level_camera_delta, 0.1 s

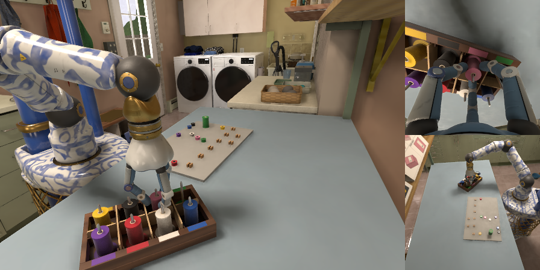R -113 307 389, 0 100 1, 99 0 17, 26, tips 0 -19 146, 20 12 146, -18 11 145. Base. Camera 365, -2 39 92, 100 5 0

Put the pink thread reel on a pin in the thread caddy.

R500490500500500500520t500485500i508505500m488507501 B500500500
